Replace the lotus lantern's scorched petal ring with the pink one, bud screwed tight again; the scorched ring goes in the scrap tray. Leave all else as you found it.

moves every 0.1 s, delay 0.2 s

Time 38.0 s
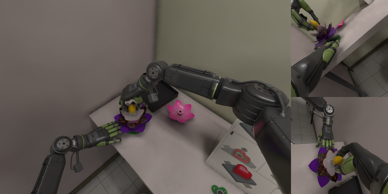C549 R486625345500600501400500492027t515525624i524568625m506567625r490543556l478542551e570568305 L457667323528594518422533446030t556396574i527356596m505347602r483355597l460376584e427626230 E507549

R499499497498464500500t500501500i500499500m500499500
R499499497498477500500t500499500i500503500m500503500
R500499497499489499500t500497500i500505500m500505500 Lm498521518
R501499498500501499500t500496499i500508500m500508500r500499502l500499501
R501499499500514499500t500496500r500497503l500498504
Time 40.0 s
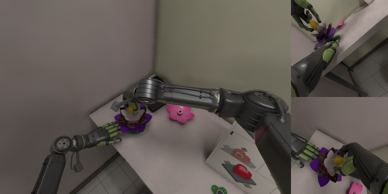C549 R485625344500600500454500589043t515518624i524576626m506576625r490540566l478539559e572573304 L457667323527595517422532446030t556396574i527356596m504347602r483355597l460377585e427626230 E507549

R501500499500550499500e453502501
R501500499500551499500e451492501
R501499500500550499500e451486500
R501499499500544499500t500505500i500494500m500496500e455487498
R501498499500534499500e466488497
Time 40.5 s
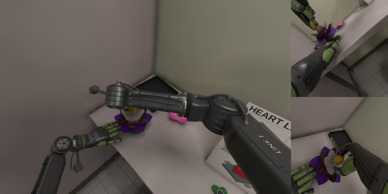C549 R485625344499600500544500590043t515518624i524576626m506576625r490540566l478539559e551576304 L457667323528595517422533446030t556396574i527356596m504347602r483355597l460377585e427626230 E507549

R501499499500522499500t500505500i500494500m500496500
R501499500500509500500t500504500i499499499m500495500e490494499
Rt500504500
Rt500503499i499495499m500498499 Lm499521517
R500500499499500500500t501516496i499489498m500493497r500500498l501500498
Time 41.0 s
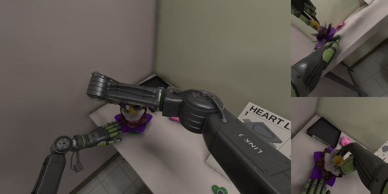C549 R486625344500600500584500555034t515523624i524572626m506572625r490540566l478539559e536570303 L458666323528595517422533446030t556396574i527356596m504347602r483355597l460377585e428626230 E507549

Rt503528490i498482496m500487495r500500497
R500499499t503531488i498482495m500485494l501500497
R500499499500494500500t504532487i498480494m499484494r500500497
R501499500500484500500t503526490i498483495m499487495r500500497l501500498
R501499500500472500500t503527490i497482495m499486495r500500497l500500498 Lm498521518
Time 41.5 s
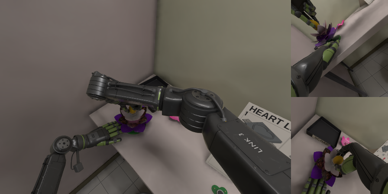C549 R486625344500600500584500554027t515528624i524570625m506570624r490540564l479539557e536570303 L457667323528595517422533446030t556396574i527356596m505347602r483355597l460377585e428626230 E507549

R501499501500460501500t502520494i498486497m500490497r500500497l500500498
R500500500499454501500t501513496i498489497m500493498l500500498
R500500499499451500500t501511497i499490498m500494499r500501497l500501498e545508501
R500500500500450500500t501509498i499492498m500495499l500501498 Lm499521518
R500500500500451501500t502512497i499491498m500494498r500501498
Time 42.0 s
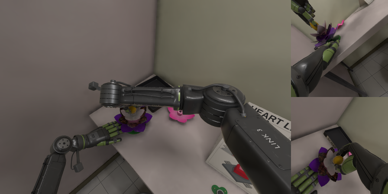C549 R486625344500600500531500595028t515527624i524570625m506570625r490540559l479539554e556570306 L457667323528595517422532446030t556396574i527356596m504347602r483355597l460377585e427626230 E507549

R500500499499451500500t503517495i499489497m500493497r500501498l500501499
R499500499499451500500t503514496i499491498m500495498l500501499 Lm499520518
R499500499499454501500t503515496i499490498m500494498r499501499
R499500499499458501500t503520494i498488497m500492497r499502499l500501499
R499500499500462501500t504525491i498486496m500489496e507491500
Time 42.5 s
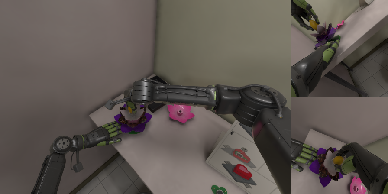C549 R486624344501600500451501587028t514526624i524569625m506569624r490541557l478541552e572568305 L457666323528595517422533446030t556396574i527356596m504347602r483355597l460377585e427626230 E507549

R499500499500463501500 Lm500521518
R499500499500464501500t505526491i499484496m500488497
R499500498500464500500
R499500498499462500500
R499500498499460500500t504524493i498487496m500491497
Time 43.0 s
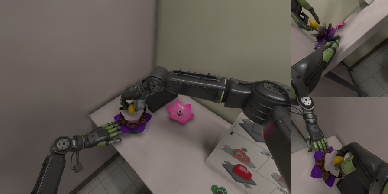C549 R486625344500600500405500532027t514526624i524568625m506569624r490543556l478542551e576566304 L457667323528594518423533446030t556396574i527356596m504347602r483355597l460377585e427626230 E507549

R499500497499455500500t504520494i498489497m500493498 Lm499520517
R499500497499452500500t503516496i498491498m500495499e448496505
R499499497499457500500t501508498i499496499m500498499
R499499497499466500500t499500500i501500500m500501500
R500499497499479500500t499499500i501502500m500503500
